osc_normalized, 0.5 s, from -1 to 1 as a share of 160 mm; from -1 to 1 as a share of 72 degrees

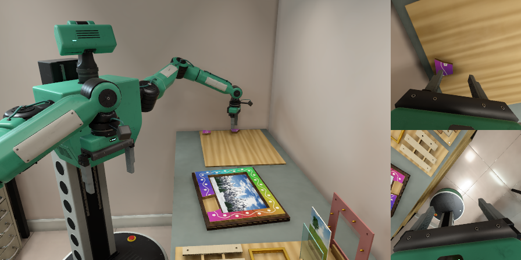R 448 -224 293, 0 -1 -100, 0 -100 1, 110. L 194 859 69, 0 0 -100, 25 -97 0, 63. Base. Camera 981 -581 638, -57 75 -35, 80 60 -1

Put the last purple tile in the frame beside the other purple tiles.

[0.000, 0.000, 0.000, 0.000, 0.000, 0.000, -1.00, -0.062, 0.161, -0.112, 0.002, 0.003, 0.134, -0.15, 0.000, 0.000, 0.000]
